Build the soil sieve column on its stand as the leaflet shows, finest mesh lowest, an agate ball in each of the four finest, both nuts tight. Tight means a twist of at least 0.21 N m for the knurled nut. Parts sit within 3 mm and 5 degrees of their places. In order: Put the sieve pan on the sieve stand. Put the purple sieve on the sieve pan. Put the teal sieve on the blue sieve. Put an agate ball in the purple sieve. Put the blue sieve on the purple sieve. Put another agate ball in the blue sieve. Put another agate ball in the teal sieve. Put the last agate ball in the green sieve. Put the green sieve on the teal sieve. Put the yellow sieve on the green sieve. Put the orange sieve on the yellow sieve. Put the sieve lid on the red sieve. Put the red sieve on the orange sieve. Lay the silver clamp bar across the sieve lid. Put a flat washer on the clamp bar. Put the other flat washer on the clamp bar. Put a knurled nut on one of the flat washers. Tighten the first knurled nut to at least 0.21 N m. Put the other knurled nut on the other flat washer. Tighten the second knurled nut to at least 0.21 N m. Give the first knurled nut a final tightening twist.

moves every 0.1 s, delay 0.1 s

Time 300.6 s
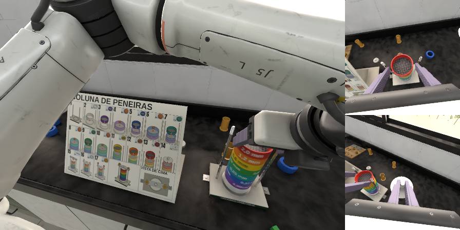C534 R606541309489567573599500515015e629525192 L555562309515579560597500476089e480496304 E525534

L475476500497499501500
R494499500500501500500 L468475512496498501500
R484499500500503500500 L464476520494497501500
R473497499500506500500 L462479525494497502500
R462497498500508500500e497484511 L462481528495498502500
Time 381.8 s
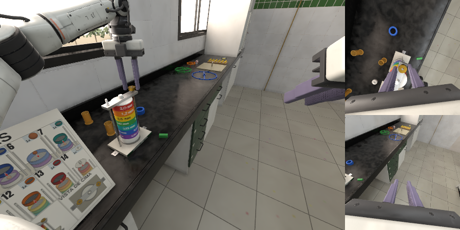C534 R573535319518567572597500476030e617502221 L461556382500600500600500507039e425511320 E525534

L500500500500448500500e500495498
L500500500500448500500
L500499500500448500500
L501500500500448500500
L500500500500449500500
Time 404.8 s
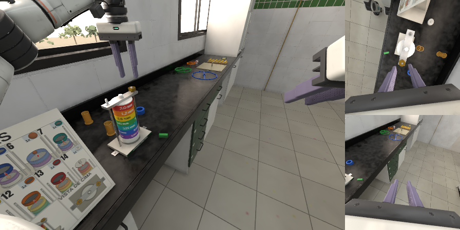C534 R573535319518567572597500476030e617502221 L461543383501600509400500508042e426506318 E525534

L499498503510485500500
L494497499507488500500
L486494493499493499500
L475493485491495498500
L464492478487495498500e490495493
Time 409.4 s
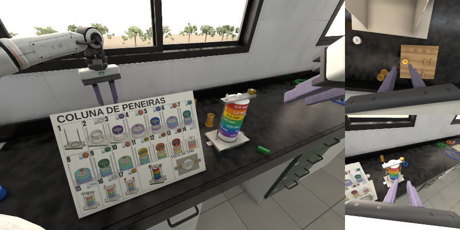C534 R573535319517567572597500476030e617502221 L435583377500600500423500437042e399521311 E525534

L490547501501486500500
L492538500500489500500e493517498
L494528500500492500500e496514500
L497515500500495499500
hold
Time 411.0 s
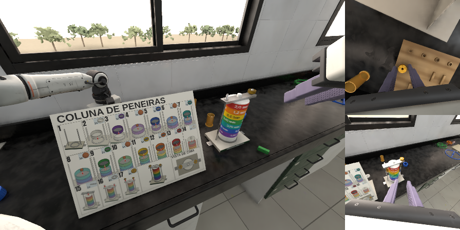C534 R573535319518567572597500476030e617502221 L431612377500600500438500421039e397531312 E525534

L500500500500500500496
hold
L500500500500500500496
hold
L500500500500500500496
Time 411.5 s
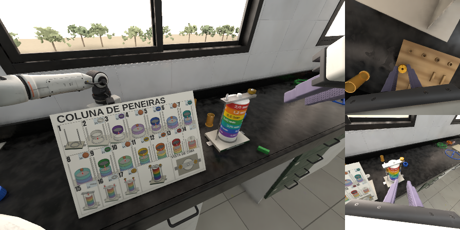C534 R573535319518567572597500476030e617502221 L431612377500600500438500421031e397531312 E525534

hold
L500499500500500500496
hold
L500500500500500500496
L500500500500500500505
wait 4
L501500500
hold
hold
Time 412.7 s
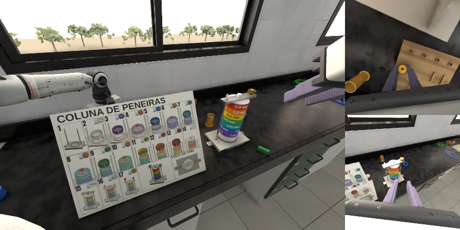C534 R573535319518567572597500476030e617502221 L432612377500600500438500421029e397531312 E525534

L500499500
hold
L500497500
L500488500
L500475500500499500500
L502465500500495500500
L503461499500490501500
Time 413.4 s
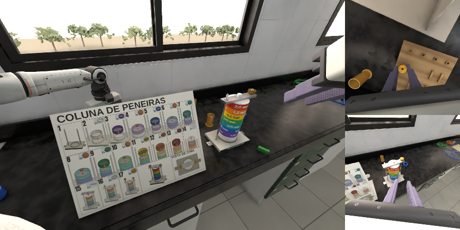C534 R573535319518567572597500476030e617502221 L432606377500600500439500421029e397529311 E525534

L503464498500486501500
L504470498500483500500
L504473498500482500500e503488499
L505472497499482500500
L505470496499482500500
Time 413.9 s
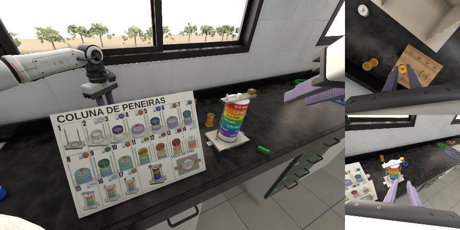C534 R573535319518567572597500476030e617502221 L434586376500600500465500406029e398522310 E525534

L505469495500483500500
L504467494500483500500
L505466493500482500500
L505465493500482500500
L504466492500483500500
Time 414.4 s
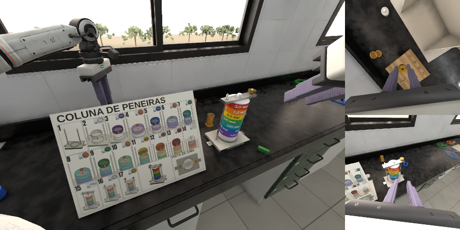C534 R573535319518567572597500476030e617502221 L436568373500600500498500400029e400517309 E525534

L504466492500483500500
L504466492499482500500e507483498
L504466492499482500500
L504467492500483501500
L504468492500483501500
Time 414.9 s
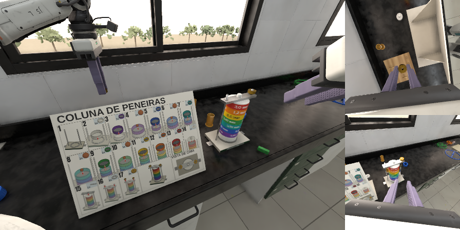C534 R573535319518567572597500476030e617502221 L438552369501600500528500404029e402510309 E525534

L503470492500484500500
L502478494500488500500
L501486496500493500500
L501493499500497500500
L501498500
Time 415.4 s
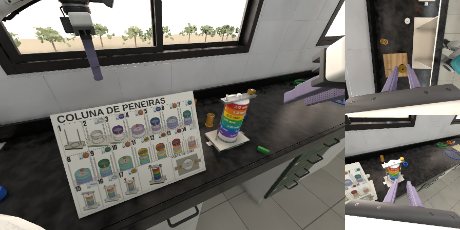C534 R573536319518567572597500476030e617502221 L439538366500600500551500414029e405505308 E525534

hold
hold
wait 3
L499501500
hold
hold
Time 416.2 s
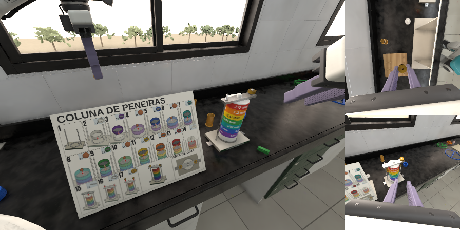C534 R573536319518567572597500476030e617502221 L440538366500600500552500414029e406504308 E525534

hold
B501500497
B502500488
B503500476
R502500500 L502499501 B505500464
R502500499 B507500452
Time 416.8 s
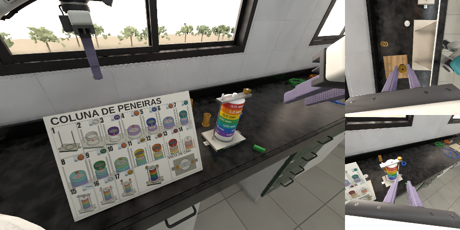C534 R573535319518567572597500476030e617502219 L439538366500600500552500414029e408504310 E525534

L502500500 B508499443
B509499435
L501500500 B510499429
B511500425
R501500500 B511500424
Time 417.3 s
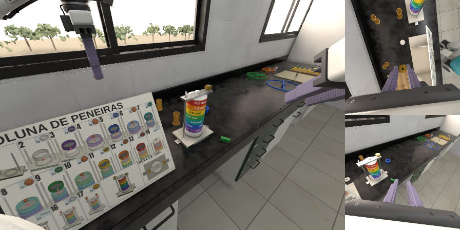C534 R573535319518567572597500476030e618502218 L440538366500600500552500414029e409504311 E525534

L501499500 B511499425
R500500499 B511499428
B510499433
L499500500 B508499440
B507500449
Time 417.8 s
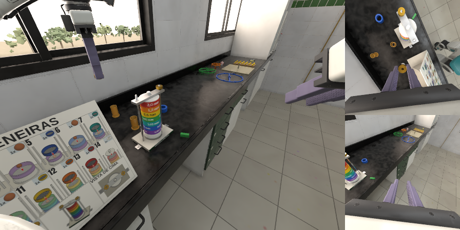C534 R573536319517567572597500476030e617502221 L440538366500600500552500414029e406504308 E525534

B506500459
R499500501 L498500500 B504500471
R499500501 B502500483
R498500500 L498500499
hold
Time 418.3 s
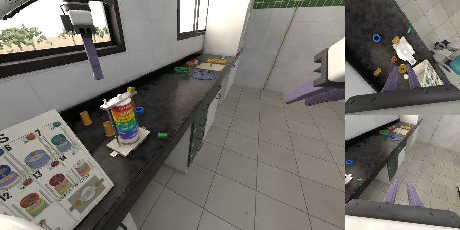C534 R573536319517567572597500476030e617502221 L440538366500600500552500414029e406504308 E525534

hold
hold
hold
L503501492
L507502484500499500500e491500493
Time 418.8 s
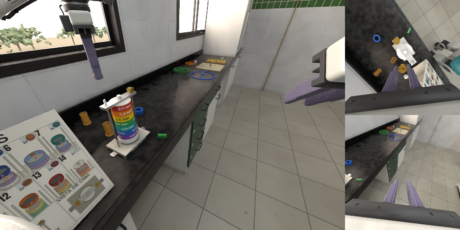C534 R573536319518567572597500476030e617502221 L440538366500600500552500414029e406505308 E525534

L510505477e487502491
L510509475e486505492
L508513482499499500500
L504514490
L502509496
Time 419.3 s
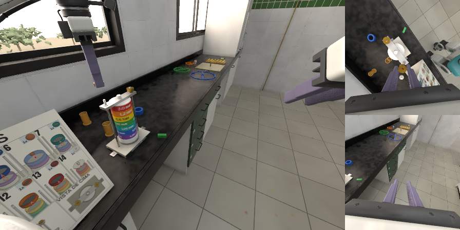C534 R573535319517567572597500476030e617502221 L444542356499600501553501415029e399506304 E525534

L501503499
hold
L500500500
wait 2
L499500500
L499499499
L499499499
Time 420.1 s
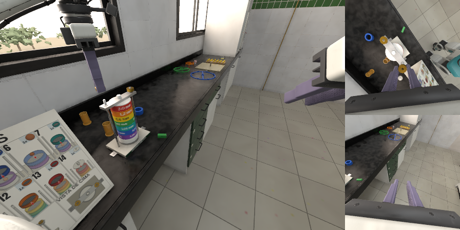C534 R573535319518567572597500476030e617502221 L444544354500600500553500415029e398508304 E525534

hold
hold
L501509501
L501518501
L500518500
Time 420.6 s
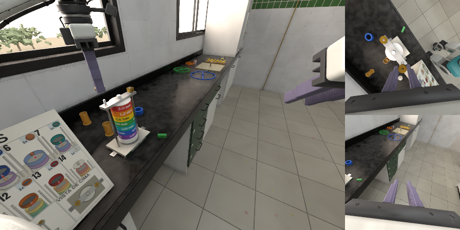C534 R573535319518567572597500476030e617502221 L444545354500600500553500415029e398508304 E525534

L500512500
L500509500
L500508500
L500505500
hold
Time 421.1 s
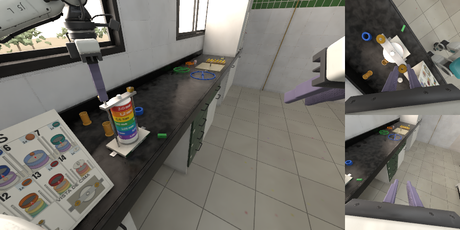C534 R573535319518567572597500476030e617502221 L444553354500600500553500415029e396512304 E525534

hold
L500505500500500500490
L500510500500504500500
L500508500500521500500
L500503500500539500500
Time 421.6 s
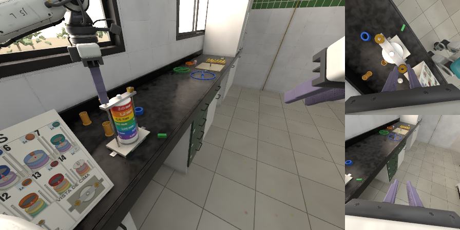C534 R573535319518567572597500476030e617502221 L444555354500600500551500414029e395513304 E525534

L500501500500548500500e499501500
L500501500500550500500
L500501500500550500500
L500501500499550500500
L500501500499550500500e500501500
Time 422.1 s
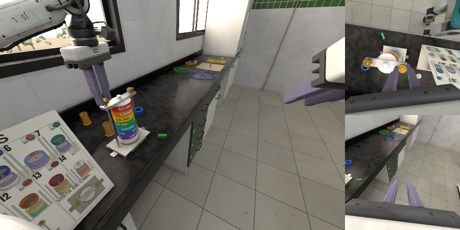C534 R573536319518567572597500476030e617502221 L444556354500600500469500405028e395515305 E525534

L500501500500550500500
L500501500500550500500
L500501500500550500500
L500501500500550500500e500501500
L500501500500550500500
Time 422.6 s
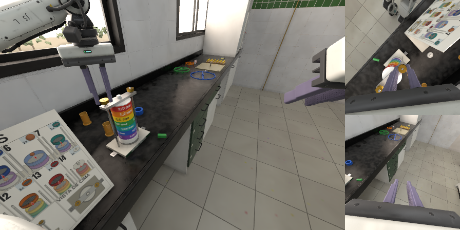C534 R573536319518567572597500476030e617502221 L444556354500600500405500469028e395516305 E525534

L500501500500550500500
L500501500500546500500
L500501500500529500500
hold
hold
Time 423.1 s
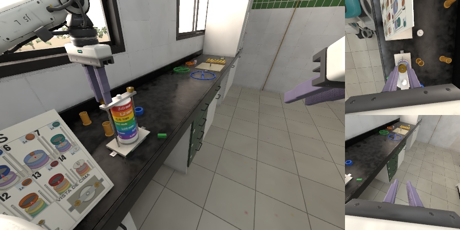C534 R573535319518567572597500476030e617502221 L444556355500600500412500547028e395517306 E525534

L500501500500500500500
L500501500500500500511
hold
hold
hold
L500500500500496500500
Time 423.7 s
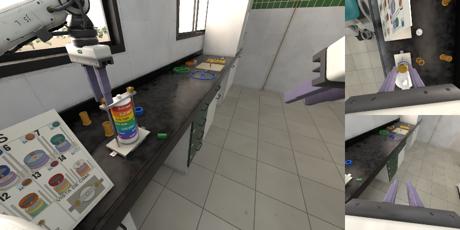C534 R573535319518567572597500476030e617502221 L444556354500600500413500549039e395517306 E525534

L500499500500477500500e499497498
L500499500500456500500
L500500500500447500500
L500500500500445500500e500496498
L500500500500445500500
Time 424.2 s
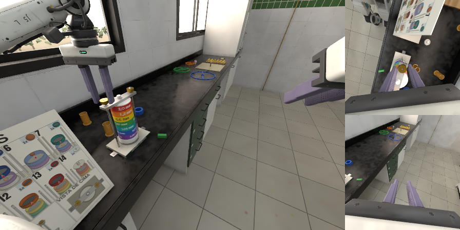C534 R573536319518567572597500476030e617502221 L444556354500600500400500497039e395517306 E525534

L500500500500445500500
L500500500500445500500
L500500500500445500500e499496497
L500500500500445500500
L500500500500445500500
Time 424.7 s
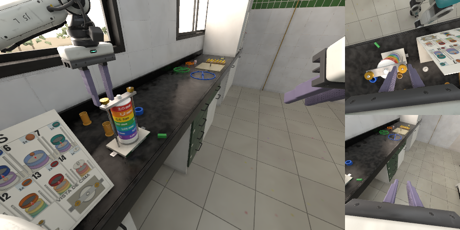C534 R573536319518567572597500476030e617502221 L444556354500600500452500412039e395515305 E525534

L500500500500445500500
L500500500501445500500e499496497
L500500500501445500500
L500499500500445500500
L500500500500445500500
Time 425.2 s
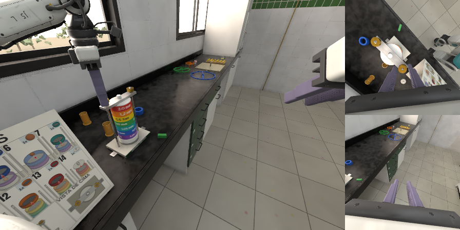C534 R573536319518567572597500476030e617502221 L444556354500600500551500414039e395513304 E525534

L500501500500445500500e500495497
L500500500500445500500
L500499500500445500500
L500500500500445500500
L500501500500445500500e499495497
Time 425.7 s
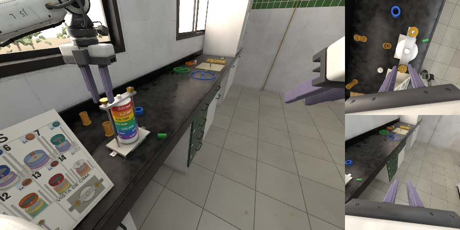C534 R573535319518567572597500476030e617502221 L444556354500600500599500511039e395512303 E525534

L500500500500445500500
L500499500500445500500
L500500500500445500500
L500500500500445501500e501495497
L500500500500445501500e501499500
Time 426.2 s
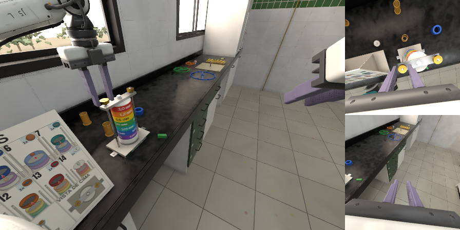C534 R573536319518567572597500476030e617502221 L444556354500600500550500587039e395510302 E525534

L500500500500445500500
L500501500500445500500
L500500500500448500484
L501501500500465500500e502490495
L500503500500484500500e502486493
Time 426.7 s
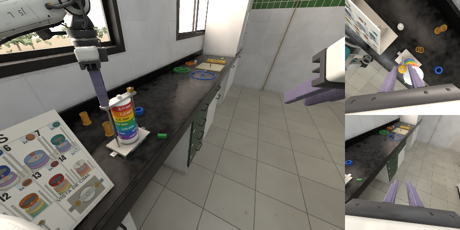C534 R573536319518567572597500476030e617502221 L444556354500600500452500588039e395510302 E525534

L500502500500497500500
L500501500500507500500
L500500500500527500500e498513506
L500500500500545500500
L500500500500553500493
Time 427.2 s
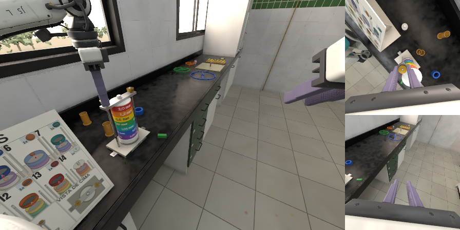C534 R573536319518567572597500476030e617502221 L444557354500600500464500593029e395509302 E525534

L500500500500554500504
L500500500500554500500
L500500500500554499500
L500500500500554500500e499503501
L500500500500554500500
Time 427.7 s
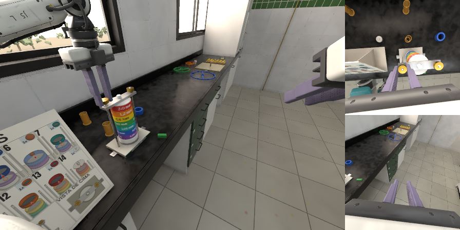C534 R573535319518567572597500476030e617502221 L444557354500600500552500585029e394512303 E525534

L500500500500554500500e500499500
L500500500500554500500
L500500500500554500500
L500500500500554500500e500502501
L500500500500554500500
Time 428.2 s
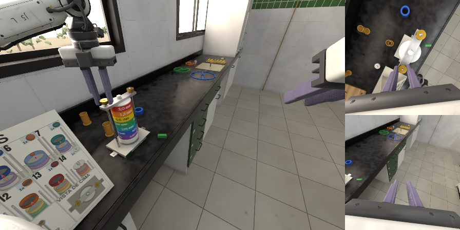C534 R573536319518567572597500476030e617502221 L444557354500600500600500500029e394514304 E525534

L500500500500554500500
L500500500500554500500
L500500500500554500500e501501501
L500500500500554500500
L500500500500554500500
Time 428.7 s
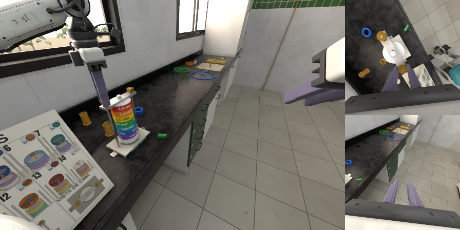C534 R573536319518567572597500476030e617502221 L444557354500600500553500415029e394515304 E525534

L500500500500554500500
L500500500500554500500e500501501
L500500500500555500500
L500500500500555500500
L500500500500554500500e501500501
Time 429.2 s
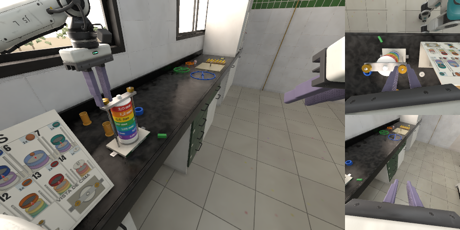C534 R573536319518567572597500476030e617502221 L444557354500600500455500411029e394516305 E525534

L500500500500554500500
L500500500500554501500
L500500500500554501500
L500500500500554500500e501500501
L500500500500551500510
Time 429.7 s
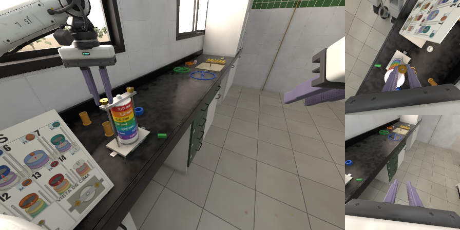C534 R573536319518567572597500476030e617502221 L444557354500600500400500492029e394518306 E525534

L500499500500534500500
L500499500500516500500
hold
L500500500500501500500
hold
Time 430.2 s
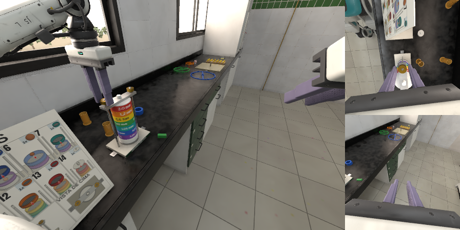C534 R573535319518567572597500476030e617502221 L444557354500600500410500543039e395518306 E525534

hold
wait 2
L500500500500477500500
L500500500500454500500
L500500500500446500500e500497499
L500500500500446500500
